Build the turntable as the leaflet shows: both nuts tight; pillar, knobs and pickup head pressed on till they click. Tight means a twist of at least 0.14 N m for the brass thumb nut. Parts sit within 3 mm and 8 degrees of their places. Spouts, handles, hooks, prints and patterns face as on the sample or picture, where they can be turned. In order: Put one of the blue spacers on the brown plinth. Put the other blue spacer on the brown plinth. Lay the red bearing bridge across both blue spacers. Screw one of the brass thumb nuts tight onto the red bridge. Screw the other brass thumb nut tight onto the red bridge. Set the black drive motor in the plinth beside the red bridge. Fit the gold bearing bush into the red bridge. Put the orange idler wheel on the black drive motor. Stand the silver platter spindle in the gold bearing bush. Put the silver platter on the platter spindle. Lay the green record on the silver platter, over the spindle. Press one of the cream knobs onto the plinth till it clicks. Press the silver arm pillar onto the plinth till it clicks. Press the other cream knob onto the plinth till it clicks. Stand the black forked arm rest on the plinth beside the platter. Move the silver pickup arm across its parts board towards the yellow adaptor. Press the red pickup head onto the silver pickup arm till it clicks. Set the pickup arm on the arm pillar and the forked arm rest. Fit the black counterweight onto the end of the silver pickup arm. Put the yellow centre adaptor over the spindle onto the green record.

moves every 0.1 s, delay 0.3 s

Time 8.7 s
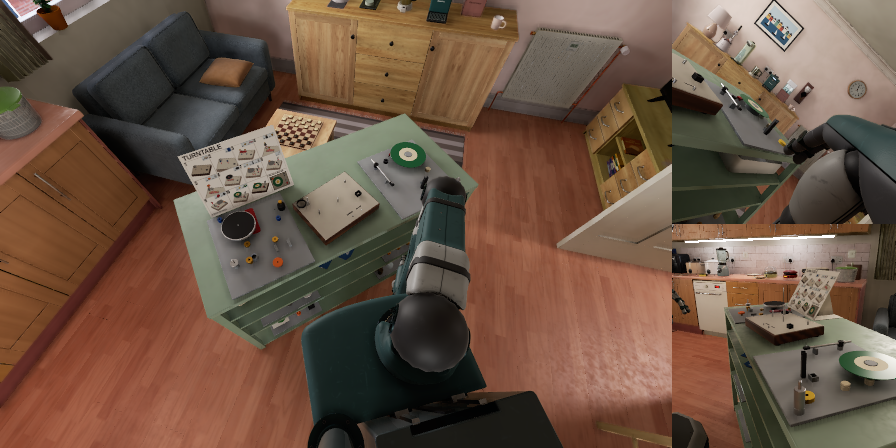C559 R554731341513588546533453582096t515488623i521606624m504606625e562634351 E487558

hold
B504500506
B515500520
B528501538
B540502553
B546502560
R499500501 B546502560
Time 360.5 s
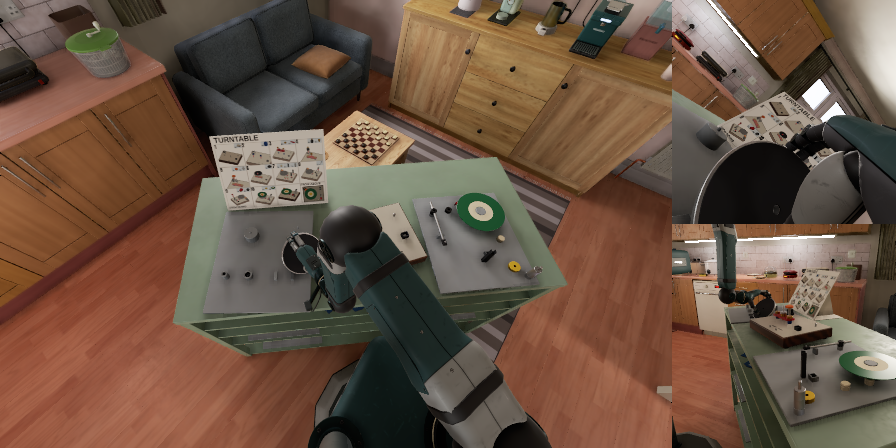C558 R469708351465576555455435561094t509501624i522609622m503610624e504598306 E532558

R499507489501499501500
R499507493
R500507497500500501500
Rt506505501i499488503
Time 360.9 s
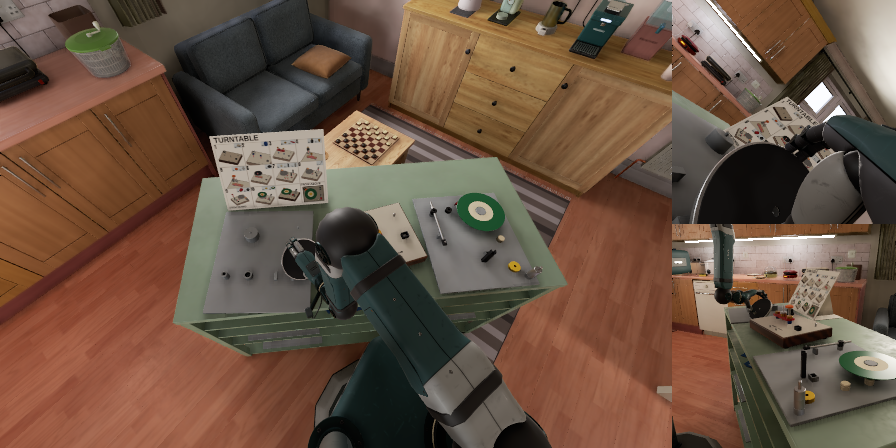C558 R469708346464575555454434560093t509500624i522607623m504608625e503598305 E532558

hold
R501507498
R499507493500499502500
R497507488500498502500
R494508487500497501500
R491508488499497500500
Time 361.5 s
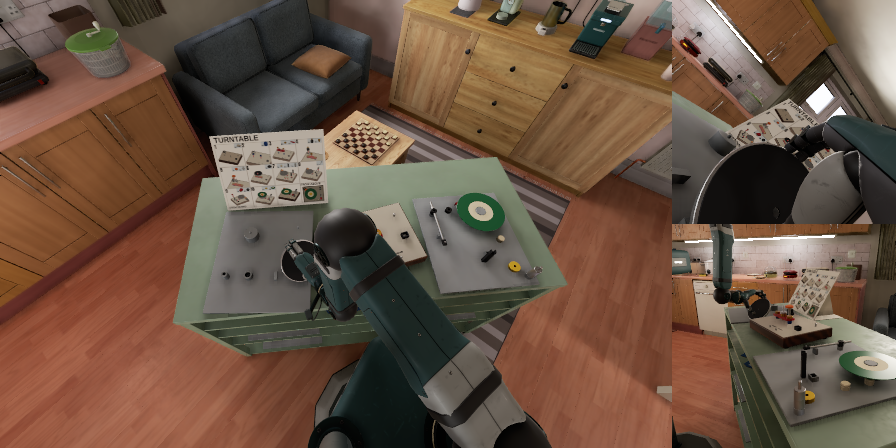C558 R469708345464576554453435560093t509499624i522607623m504608625e502598304 E532558

R489508491497497499500
R488509494496497498500
R488510499493498496500
R489511504491499494500
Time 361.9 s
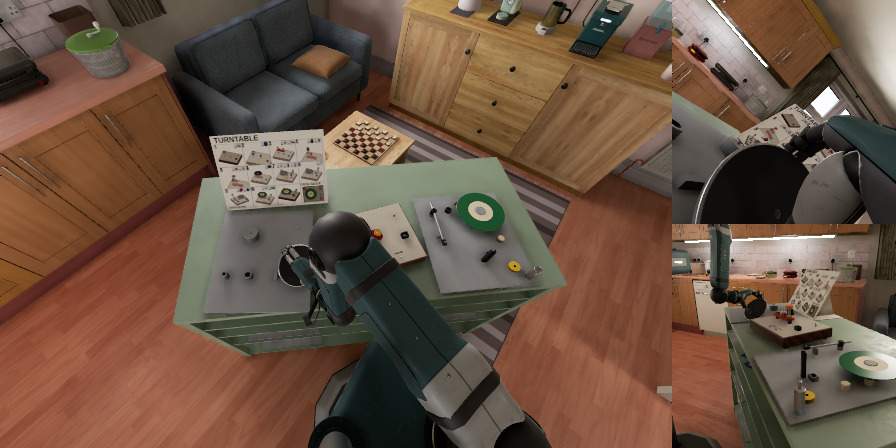C558 R465708340462577551450437559093t506499623i522606623m504608625e499597302 E532558

R491511507490500493500t510513504i499479505m500478500
R493512507489500492500t511521505i499476504m500476499
R494512507488501492500
R495512506488501492500
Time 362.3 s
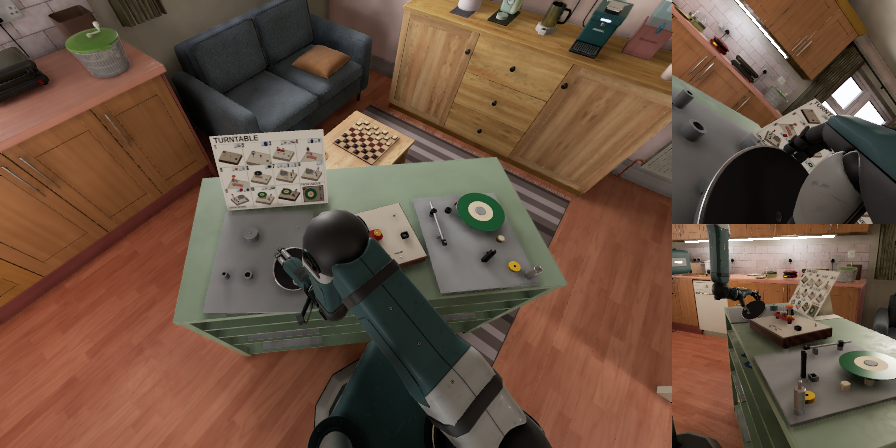C558 R461710340470586540442450564092t504498623i522604624m504606625e499590299 E532558

R495510506489501492500
R495508505489500491500
R495506504489500491500
R496505504489501492500t505518501i499489500m500490499
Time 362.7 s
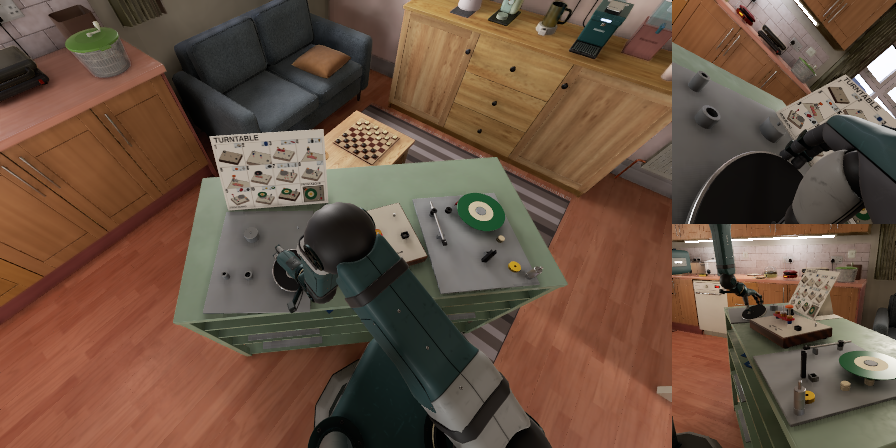C558 R459713343484596523437472572083t507497625i522594626m504596625e501584298 E532558

R496504505490501493500t504512499i500494499m500495500
R496501504492500493500i500496499m500496500
R498495502495500496500t502512495i500491497m500490499
R500491500499500499500t502518494i500485497m500485499
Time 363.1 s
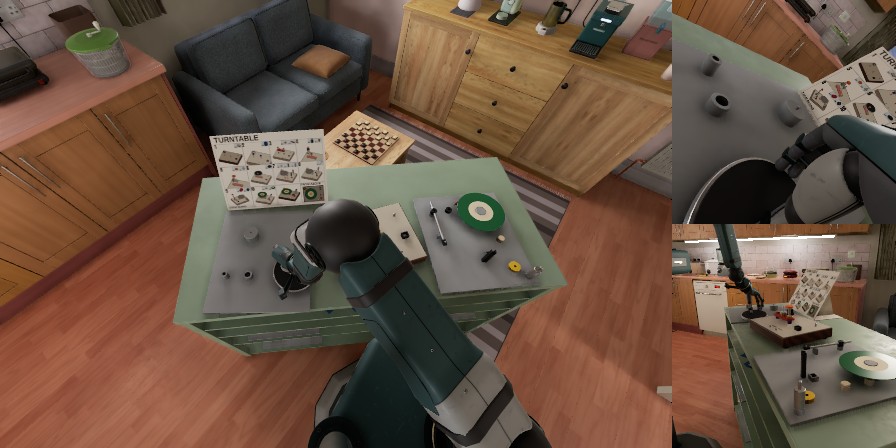C558 R457715344498600505435495576050t513516628i521580627m504582624e501583297 E532558

R501494499t500500498i500496499m500486501
R500498500t499500501i500497501m500498502
Ri500499501m500497501
R500500500m500495500
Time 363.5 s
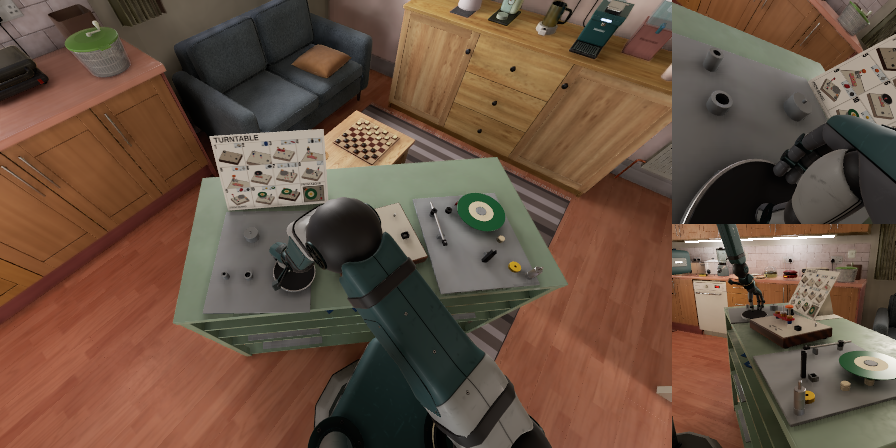C558 R457713345503600499434502575021t516533623i521567624m504570624e502580296 E532558

Rt500504500i500495500m500495500
Rt500505500i500495500m500495500
Rt500505500i500495500m500495500
R500494500t500505500i500495500m500495500
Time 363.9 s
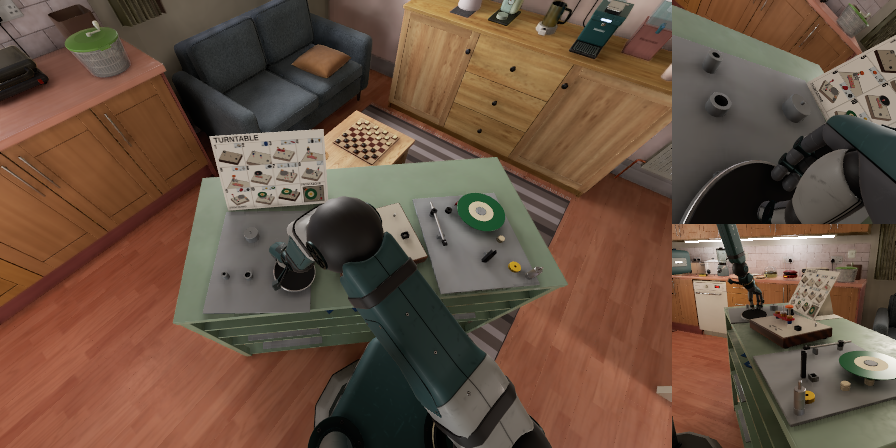C559 R457713345503600499434502575020t515530625i521566625m504564625e502580296 E532558

R501485500t500505500i500495500m500495500
R501480499t500505500i500495500m500495500
R500479500t500505500i500495500m500495500
R500486500t500505500i500494500m500495500
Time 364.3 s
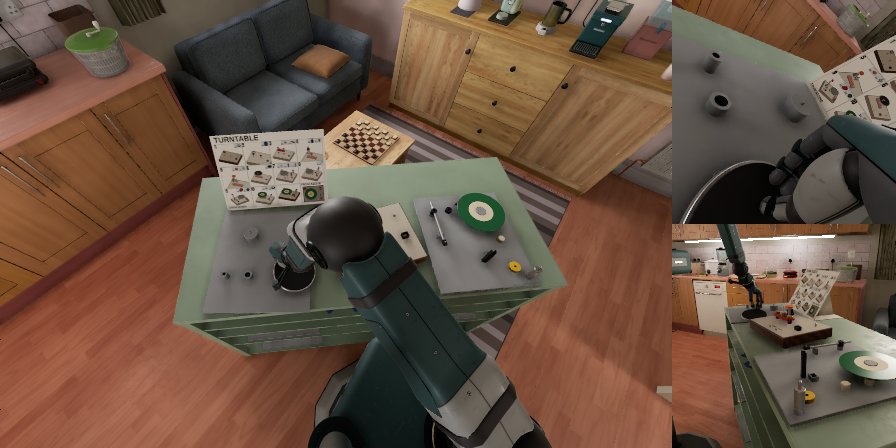C559 R457711345503600499434502575009t515536625i521560625m504558625e503578295 E532558

Rt500504500i500494500m500496500
R500499500t501510497i500494498m500497499
Rt502519493i499488495m501494497
Rt501514495i499491496m500496498
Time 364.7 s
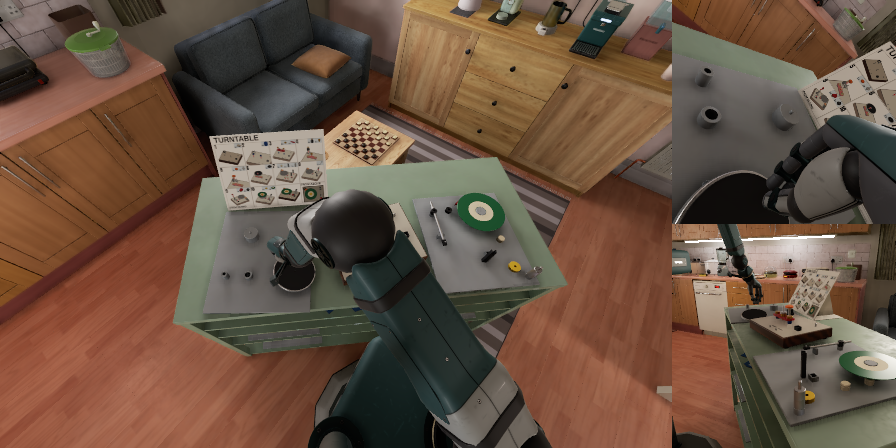C559 R457704345503600500434502575000t515541625i521554626m504553626e504573293 E532558

Rt501509497i499493498m500497499
R500498500t501499500i500503500m499507502
R500495500t499470503i501529503m499533504
R500493500t500450500i502547499m498549501
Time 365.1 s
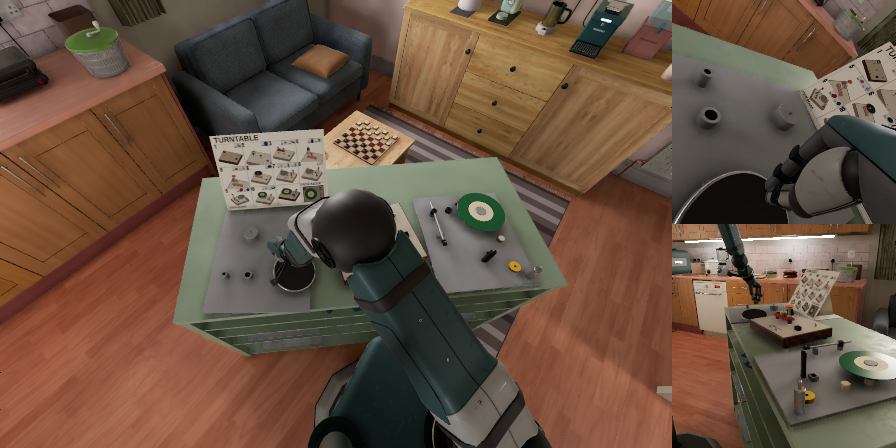C559 R457704345503600499434502575000t515544624i521553626m504550625e504573293 E532558

R500493500t501447496i500548496m501548497
Rt501461493i499531494
R500498500t500480494i499516494m502517495
Rt500492497i500507497
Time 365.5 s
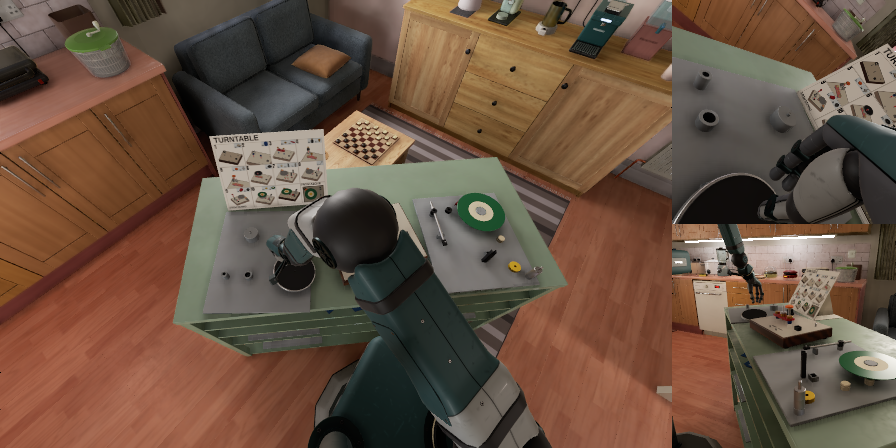C559 R457702345503600500434502575061t515511627i522587628m502587629e505571293 E532558

hold
Rt501499500
hold
Rt500501501i501498501m500499501
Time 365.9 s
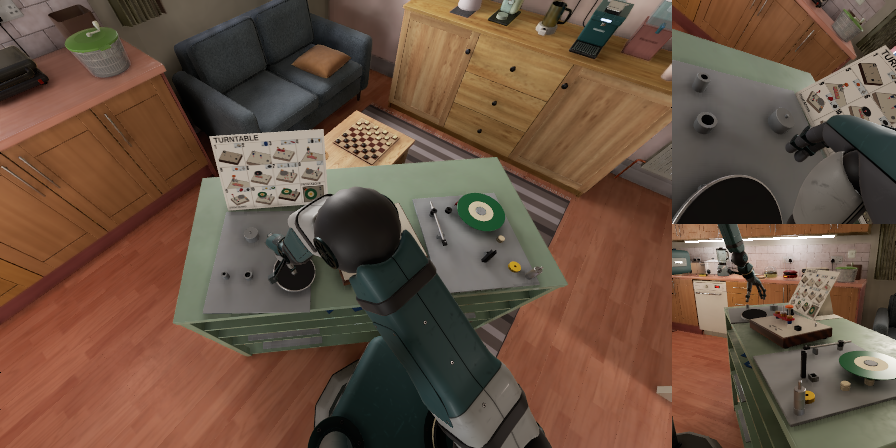C559 R457701345503600499434502575096t515483620i521610622m504611623e505571292 E532558

Rt499503502i502496503m501497502
Rt499505502i502495503m502495502
Rm502496502
Rt500503501
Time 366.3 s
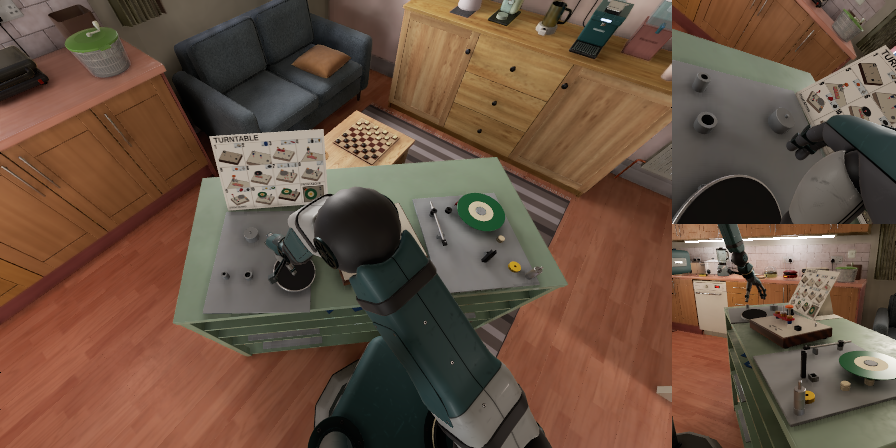C559 R457701345503600499434502575096t516483621i522610622m504611623e505571292 E532558

hold
hold
R502497499498503501500t500504501i500498501m500497500
R503495498496507503500t500517501i500488501m500488500
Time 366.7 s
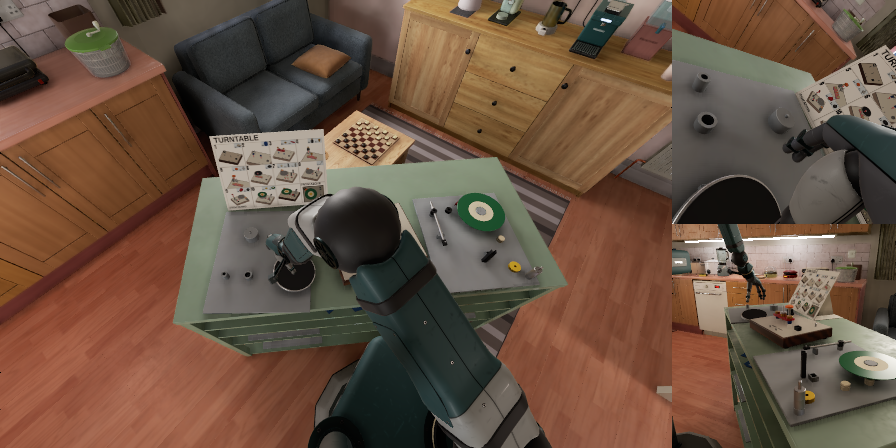C559 R457701345503600499434502575096t515488623i524606624m506607625e505571292 E532558

R504496498494511505500t500516501m500488500
R505498497493514506500t500513500i500488500m500488500
R505500497493515506500t500511500i500490500m500488500
R506501497492515506500t500514500i500488500m500488500
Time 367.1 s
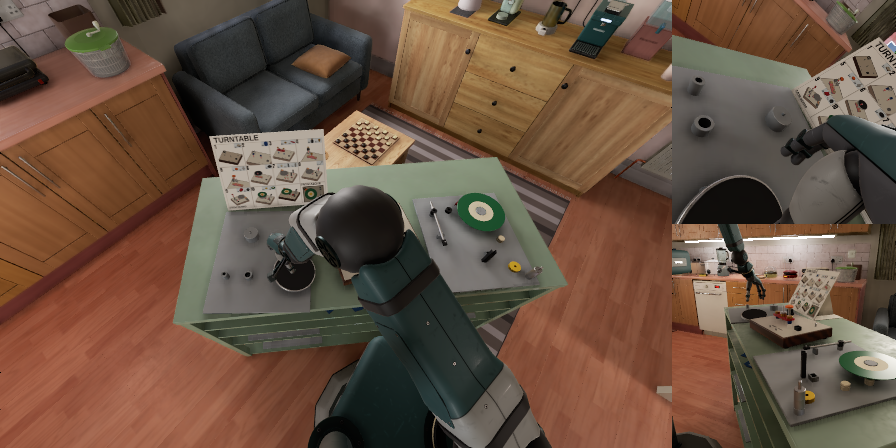C559 R458700344498600494442504581080t515501625i523595626m506597625e506570292 E532558

R506502497492515506500t500514500i500489500m500488500
R506502497492516506500t500511500i500489500m500488500
R506502497493516506500t500509500i500488500m500488500
R506502497493516506500t500499500i500499500m500499500
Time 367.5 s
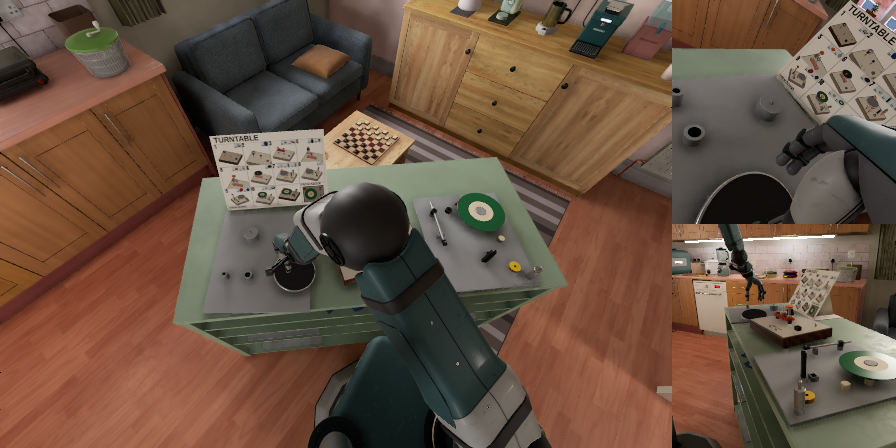C559 R460700342487598484461509592052t515516624i523582626m506583625e507569292 E532558

R506502496493516506500t500508498i500496499m500496499
R506503496493516506500t500501500
R506503496493516506500t501510498i500492499m500492498
R506503496493516505500t500499501i500497501m500497501
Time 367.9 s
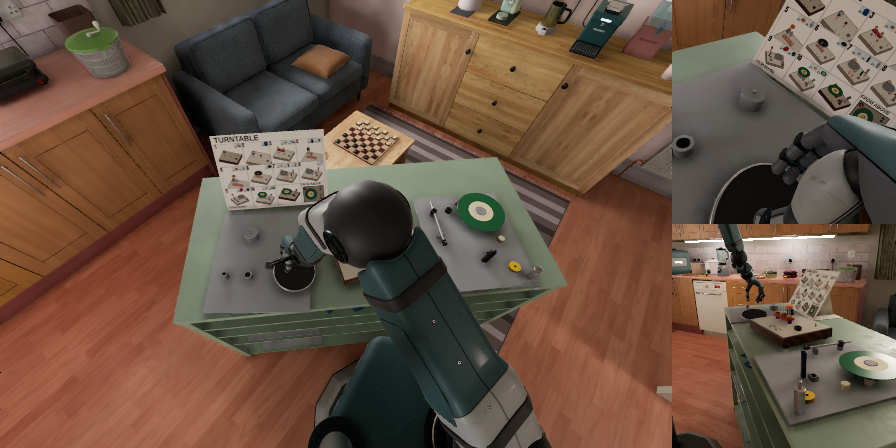C559 R461701340473594479483517597038t515522624i523575625m506575625e508569293 E532558

R506503496493515505500t500505499i500499500m500498500
R506503496493516505500t501512497i500495499m500494499
R506503496493516506500t500497500i501500500m500499500
R506504496493516505500i500501501m500501501
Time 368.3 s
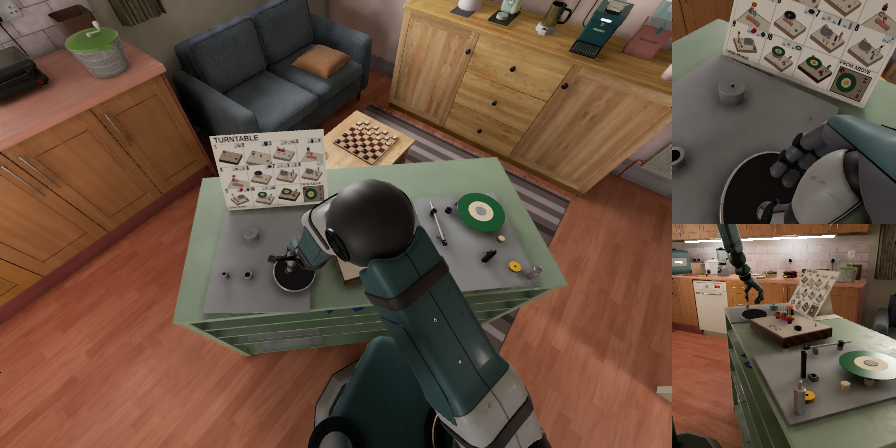C559 R463702338460589477504527596028t516527624i523570625m506570625e509569293 E532558

R506504496493516505500t499491502
R506503495493516505500i500501500
R506503495493516505500
R506504495494517505500
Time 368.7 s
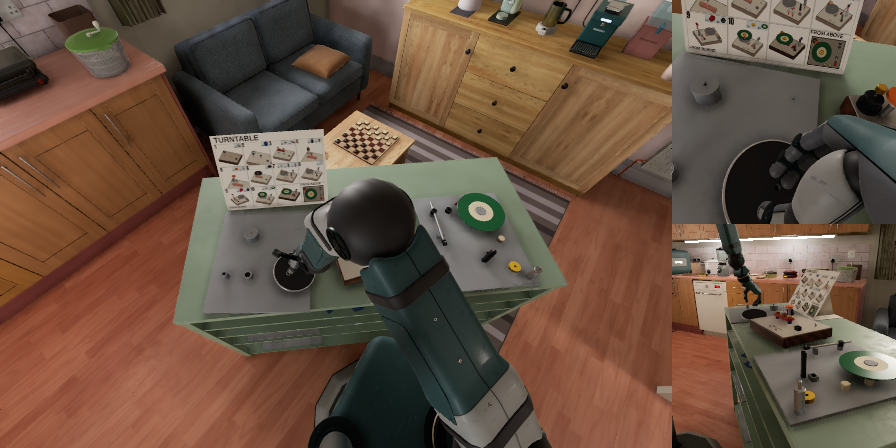C559 R465703337449583479522537590027t516526624i524569626m506568625e509569294 E532558

R506504495494517505500
R506504495494516505500
R505504495494516505500
R505504495493517505500
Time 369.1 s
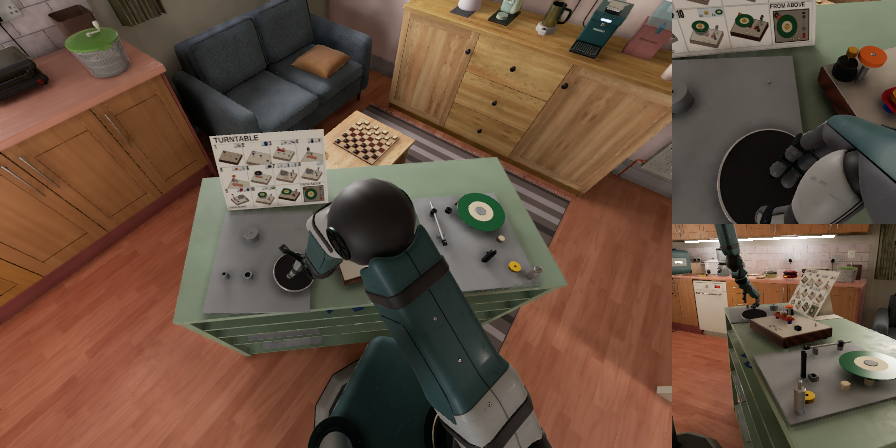C559 R467705335436576486542549576030t515524624i524569625m506569625e509569294 E532558

R505504494493517505500
R506504494494516504500
R506504494494516504500
R505504494494517504500
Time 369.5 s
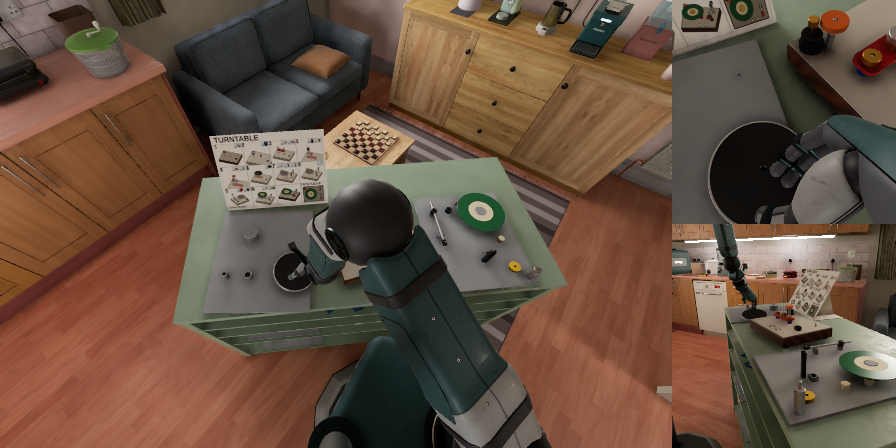C559 R469706333428570496555560558030t515524624i524569625m506569625e508570294 E532558

R504504495494517504500
R505504494494517504500
R505504494494517504500
R504504494494517504500
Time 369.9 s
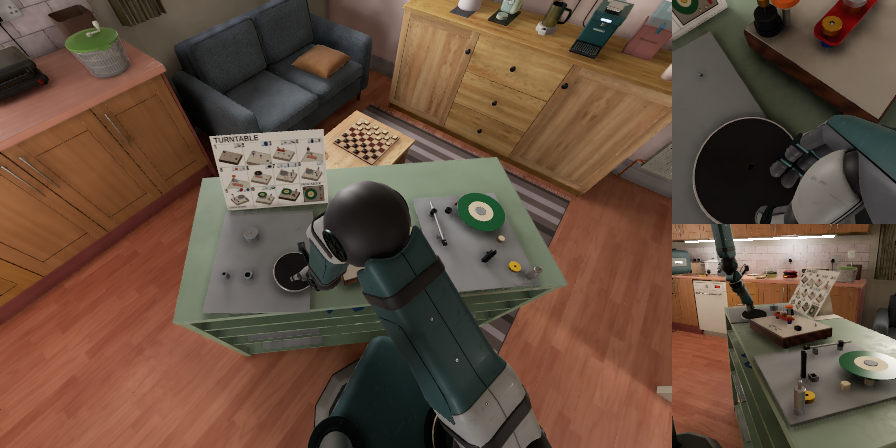C559 R471708331424565508563568537030t515524624i524569625m506569625e508570294 E532558

R504504494494517503500
R504504494494517503500
R504504495494517503500
R504505495494517503500
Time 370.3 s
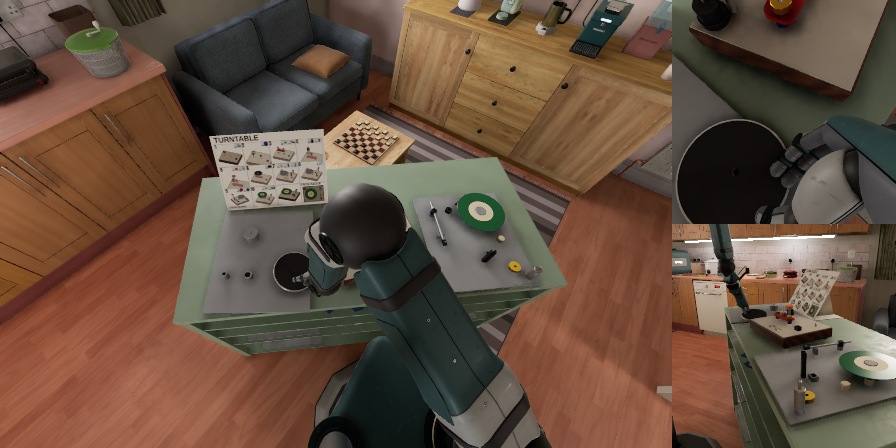C559 R473709329425562522565574514030t515524624i524569625m506569625e506571293 E532558

R504505494494517503500
R504505494495517503500
R503505494495516503500
R502505495495516502500
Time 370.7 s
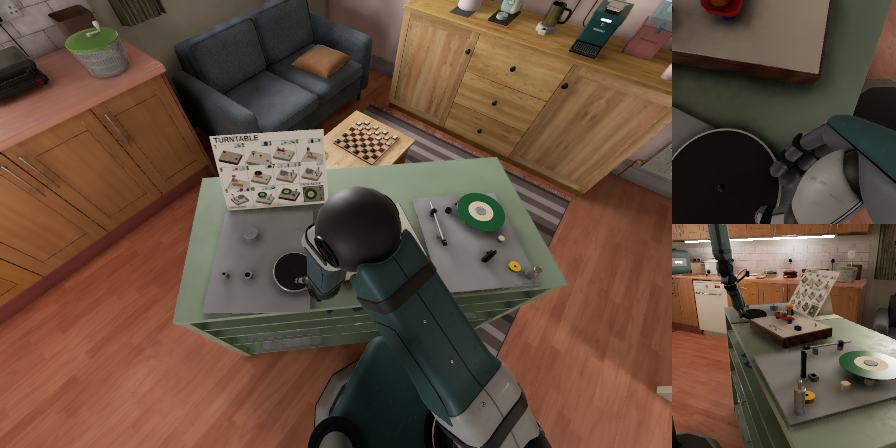C559 R475712327429561536562578490030t515524624i524569625m506569625e505572293 E532558

R502505496495514502500
R501505498496512502500
R500506499498508501500
R499506500499505501500
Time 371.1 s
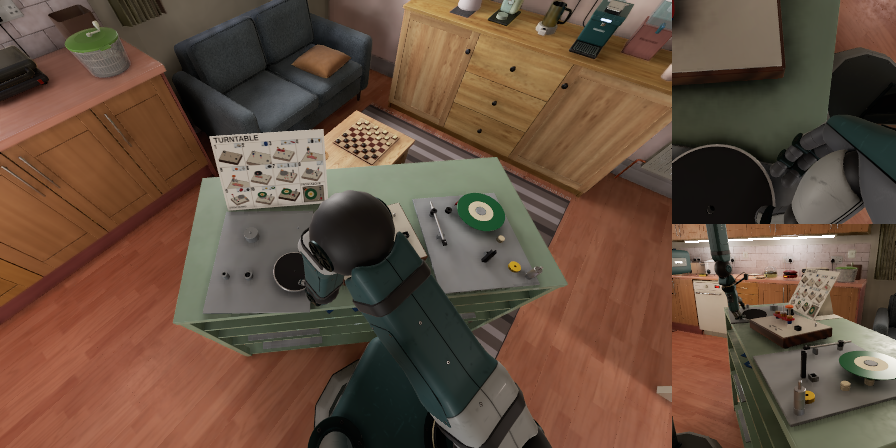C559 R476714325437561547555579471030t515524624i524569625m506569625e503573292 E532558

R499503501499502500500
hold
R501500500500500500500
hold
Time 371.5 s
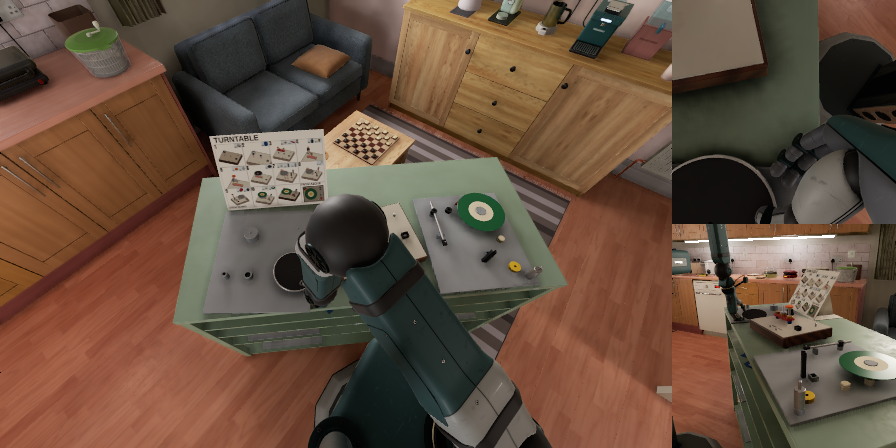C559 R476716326441562551551578464030t515524624i524569625m506569625e502575293 E532558

hold
R500502500500501500500
R500503500500502500500
hold
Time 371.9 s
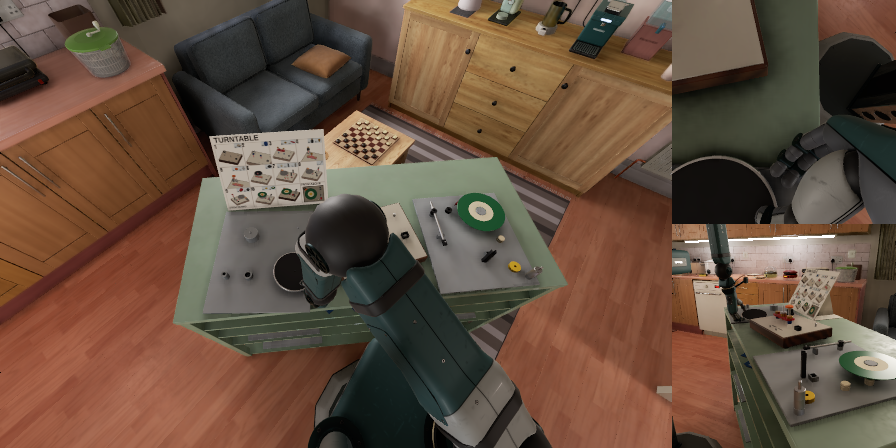C559 R476716326441562551551578464030t515524624i524569625m506569625e502575293 E532558

R500500499500501500500
hold
hold
R496501499500499500500
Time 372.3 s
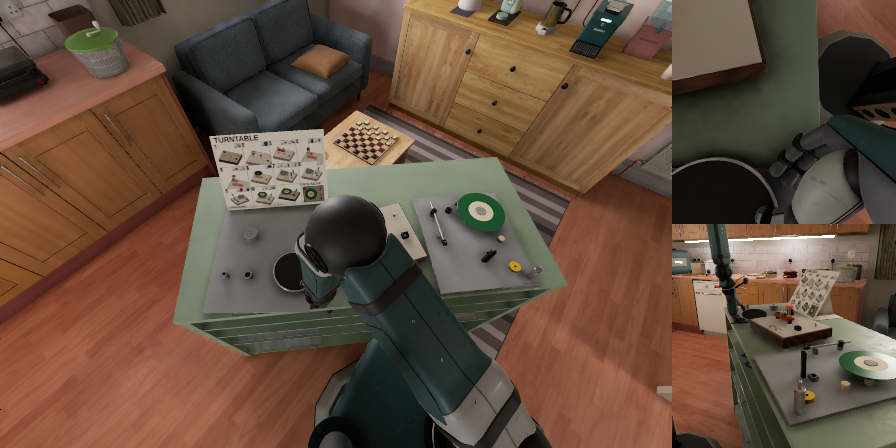C559 R476717326441562552550578463030t515524624i524569625m506569625e502575293 E532558

R492502498500498500500
R491502497500498500500
R492501498500498500500
R494501501
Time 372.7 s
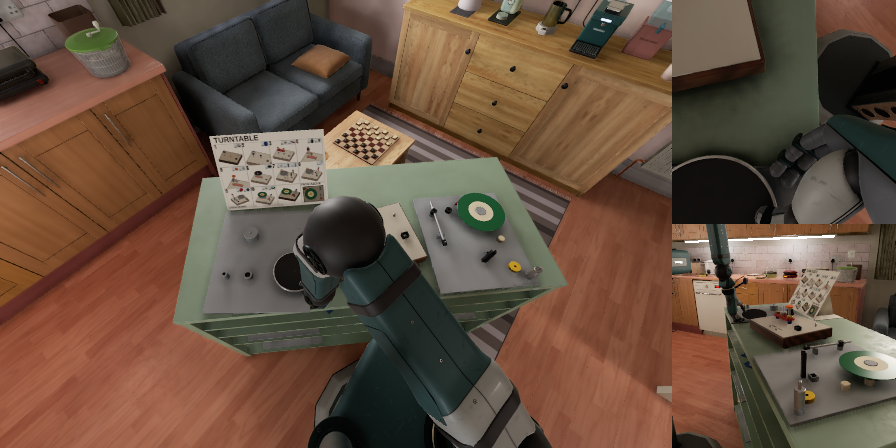C559 R475717325441562551550578463030t515524624i524569625m506569625e501576292 E532558

R496501503
R497501503m500502500
R497500504
R497499505
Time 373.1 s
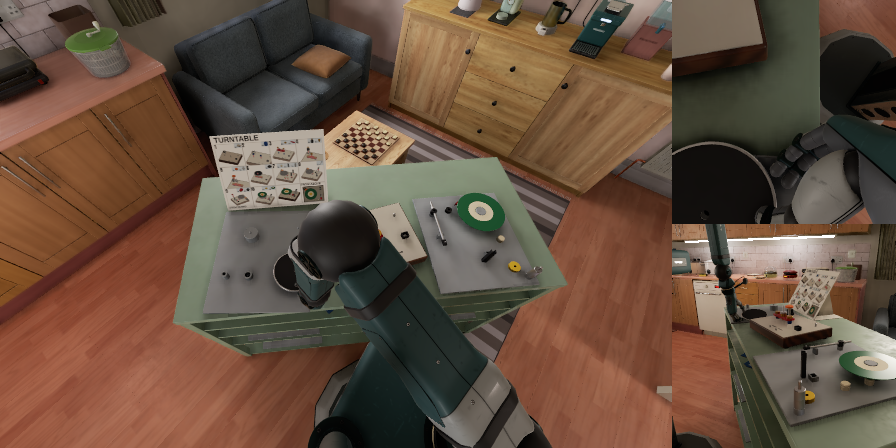C559 R472718325440562550551578464029t515524624i524569625m506568625e500577292 E532558

R497499505m500503501
R497499505
R498500504i500499500
R498500504500501501500i500498500
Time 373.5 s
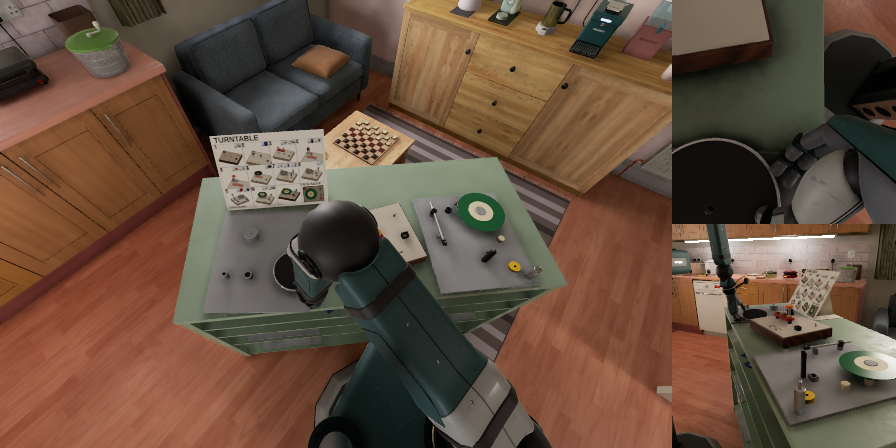C559 R471717327440562550551578464030t515524624i524570625m506570625e500577292 E532558

R498500505
R498500505
R498500504m500499500
R499500502500500500500
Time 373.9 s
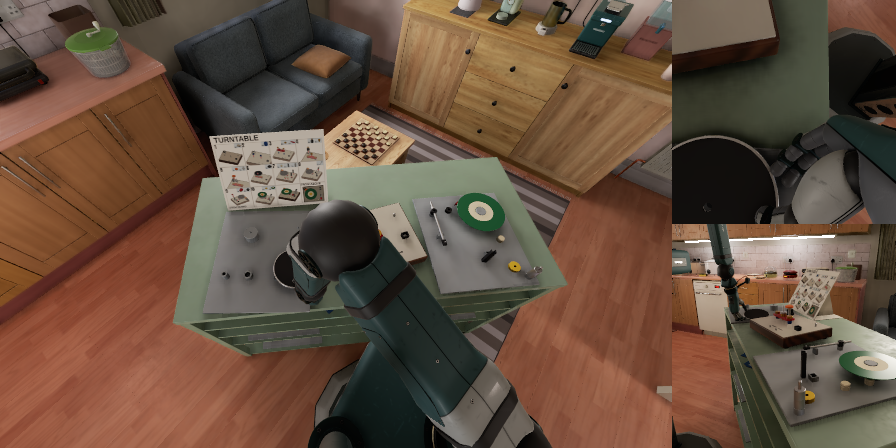C558 R470717329440562551550578464031t515524624i524570625m506570626e500577292 E532558

hold
hold
Ri500501500
hold
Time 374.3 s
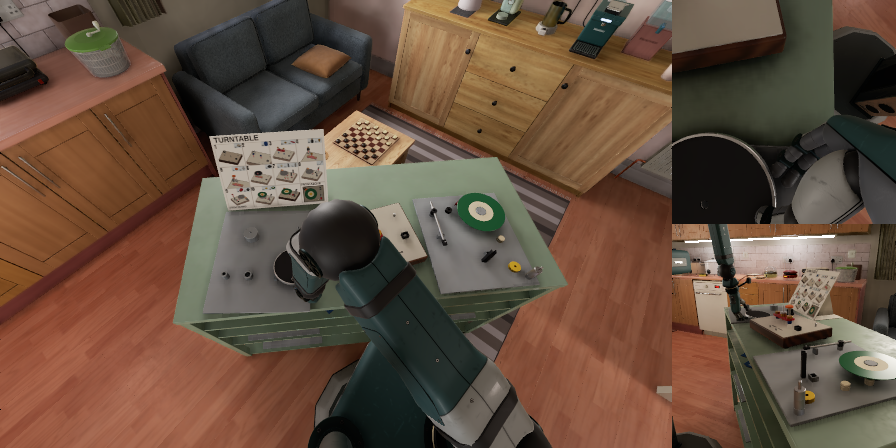C559 R469717329440562551550578464030t515524624i524569625m506570626e500577292 E532558

R501501500
R503502502500501500500
R503503504
R501503506500501500500m500501500
R499502507
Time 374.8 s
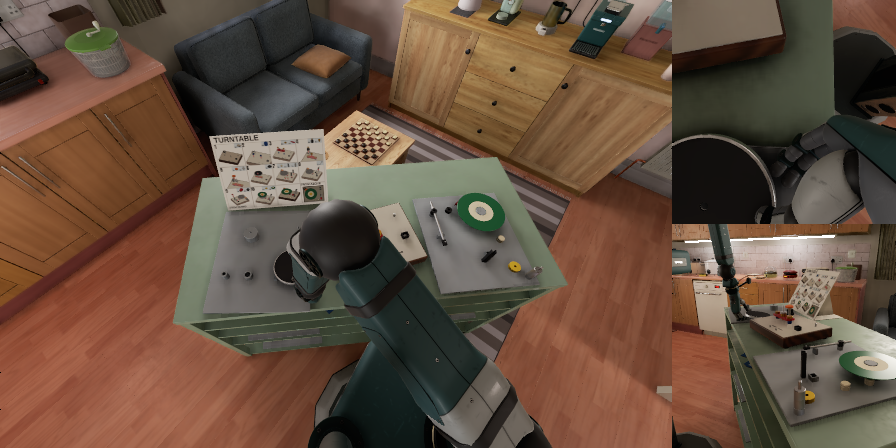C558 R470717330441562551550578463030t515524624i524569625m506569625e500577293 E532558

R497502509m500504501
R496502509m501505501
R496502509501501501500
R495502509501501501500m501506501
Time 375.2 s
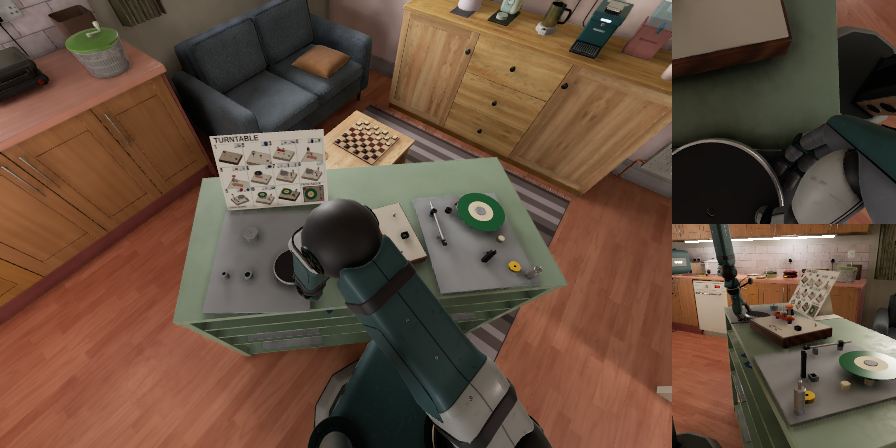C558 R470718333441562552550578463028t515524624i524569625m506566624e501579294 E532558

R495502508m501507502
R495502507
R495502507m500507502
R496502506m500508502
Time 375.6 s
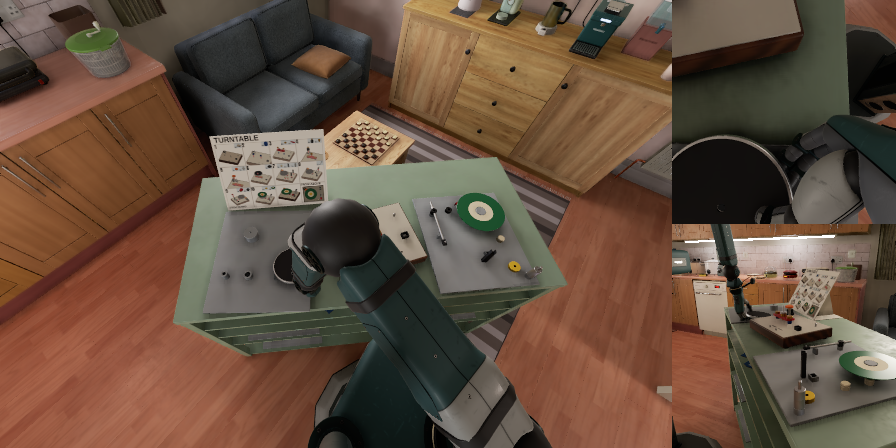C558 R468718335442562552550578462029t515524624i524570625m507567624e501579295 E532558

R497502505i500499500
R497503504
Ri499498500
Rm500508502
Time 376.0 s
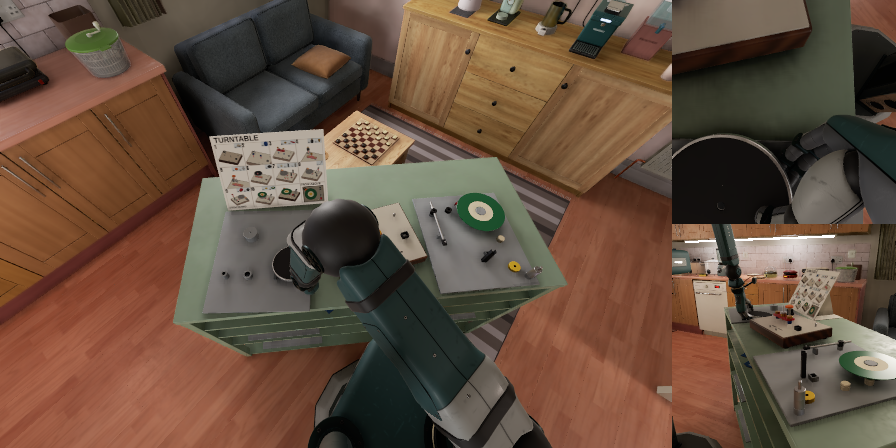C558 R467718337442562552550578462030t515524624i524570626m506568625e500580295 E532558

hold
Ri500497499
R498502502t500504500i500498499m500503501
R499501502m500502500
R499500502502500502500t500504500i501500500m500501500
R499498502t500504500i500501500
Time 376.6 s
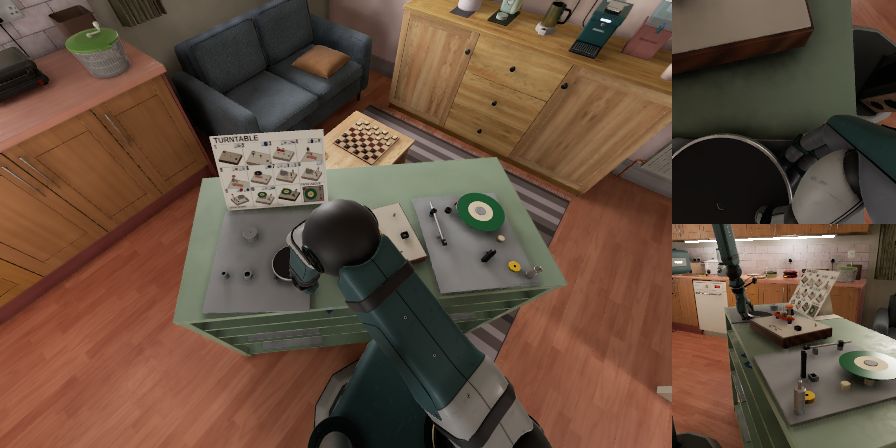C558 R467718337442563552550578462029t515525624i524570625m506568625e500580295 E532558

R498496502t500504500
R499495502502500501500
R499494501503500502500t500503500
R500494501504500503500t500503500
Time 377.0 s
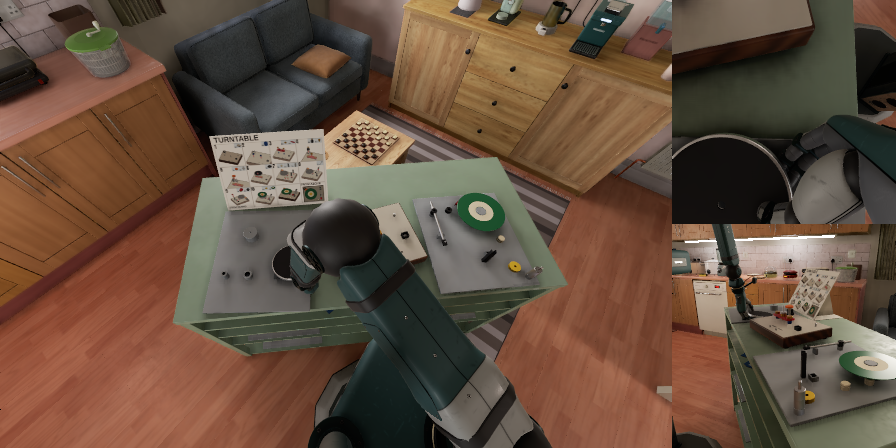C559 R467717337441561553549579463026t515530624i524571625m506569625e501579295 E532558

R499493501505500504500t500503500i500499500
R499493501505500505500t500503500m501500500
R499494501506500505500t499503500i500499500m501500500
R499495501506500505500i500499500m500499500
